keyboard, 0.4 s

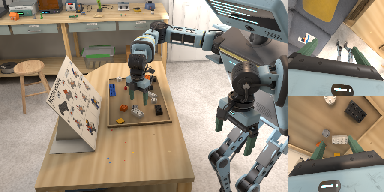R -38 727 1107, 1 100 0, 79 0 -61, 73. L 258 547 613, 0 100 0, -47 0 88, 110. Camera 1628, -1 54 84, 100 2 0

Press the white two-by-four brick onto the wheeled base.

R> a4 f23 s21 e9
